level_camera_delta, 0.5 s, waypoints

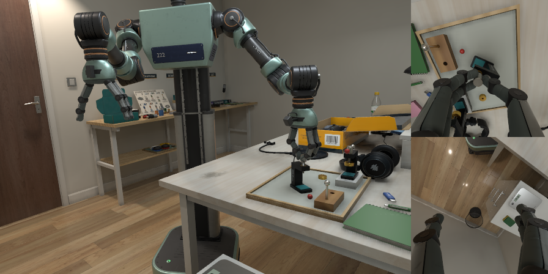R -287 71 769, 0 100 0, 98 0 -18, 126, tips 0 -75 146, 12 74 147, -12 74 147. L 285 234 825, 0 100 0, -56 0 83, 6, tips 0 12 145, 12 -10 146, -12 -12 146. Base. Camera 1108, -1 19 98, 100 6 0

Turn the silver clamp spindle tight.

R501500499 L503504500501628501494t500488495i500507497m500509497
